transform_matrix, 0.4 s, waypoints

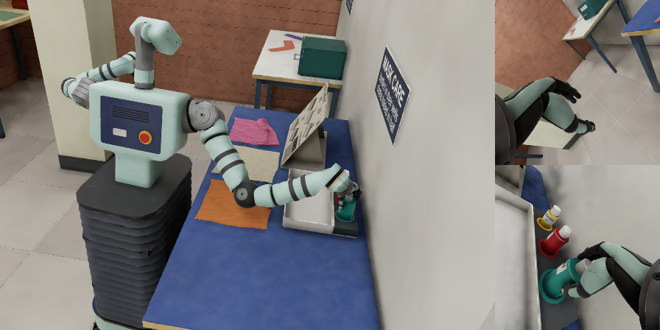R 25 -766 93, 15 -11 -98, 78 -60 18, 44, tips 12 11 104, 18 67 105, 4 67 105. L 481 201 169, 10 0 -99, -99 0 -10, 50, tips 12 -8 105, 18 -71 106, 3 -71 106. Base. Camera -1135 -657 911, 83 18 -53, 26 -96 7
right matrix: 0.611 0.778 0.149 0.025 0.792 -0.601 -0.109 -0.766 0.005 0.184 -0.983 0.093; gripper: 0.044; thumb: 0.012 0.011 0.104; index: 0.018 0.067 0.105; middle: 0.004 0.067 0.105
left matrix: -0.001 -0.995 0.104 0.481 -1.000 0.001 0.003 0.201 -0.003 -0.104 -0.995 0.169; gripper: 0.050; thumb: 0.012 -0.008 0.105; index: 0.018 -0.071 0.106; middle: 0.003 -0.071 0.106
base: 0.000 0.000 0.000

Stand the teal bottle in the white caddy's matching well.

right matrix: 0.611 0.778 0.149 0.025 0.792 -0.601 -0.109 -0.766 0.004 0.184 -0.983 0.093; gripper: 0.050; thumb: 0.012 0.007 0.104; index: 0.018 0.071 0.105; middle: 0.004 0.070 0.105
left matrix: -0.001 -0.995 0.104 0.481 -1.000 0.001 0.003 0.201 -0.003 -0.104 -0.995 0.170; gripper: 0.051; index: 0.017 -0.071 0.106
